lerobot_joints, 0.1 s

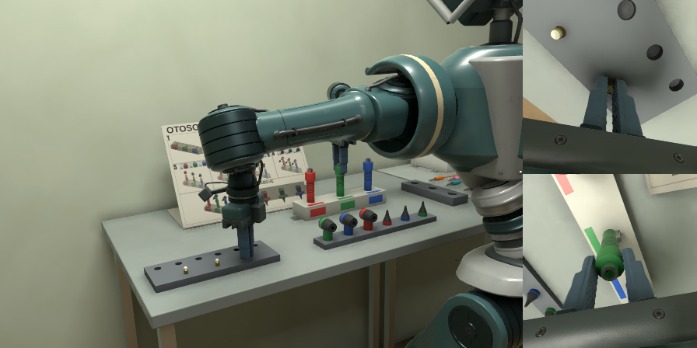R joints 80 5 -78 73 -102 97 166, 498 25 924, 0 0 -100, 98 -17 0, 28. L joints 105 95 -126 122 -103 73 -113, 300 415 830, 0 -1 -100, 62 -79 1, 8. Torso joints 370. Base. Camera -587 796 1248, 87 -42 -24, -44 -89 -5
{"right_j1.pos": 80.5, "right_j2.pos": 5.4, "right_j3.pos": -78.2, "right_j4.pos": 72.7, "right_j5.pos": -102.3, "right_j6.pos": 97.4, "right_j7.pos": 165.6, "right_grip.pos": 25, "left_j1.pos": 105.0, "left_j2.pos": 95.2, "left_j3.pos": -126.2, "left_j4.pos": 122.3, "left_j5.pos": -102.7, "left_j6.pos": 72.6, "left_j7.pos": -112.5, "left_grip.pos": 7, "t1.pos": 369.8, "forward.pos": 0.0, "left.pos": 0.0, "turn_left.pos": 0.0}

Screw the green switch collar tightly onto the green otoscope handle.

{"right_j1.pos": 80.4, "right_j2.pos": 5.4, "right_j3.pos": -78.1, "right_j4.pos": 72.7, "right_j5.pos": -102.4, "right_j6.pos": 97.5, "right_j7.pos": 166.9, "right_grip.pos": 19, "left_j1.pos": 105.0, "left_j2.pos": 95.2, "left_j3.pos": -126.2, "left_j4.pos": 122.3, "left_j5.pos": -102.7, "left_j6.pos": 72.6, "left_j7.pos": -112.5, "left_grip.pos": 5, "t1.pos": 369.8, "forward.pos": 0.1, "left.pos": 0.0, "turn_left.pos": 0.0}
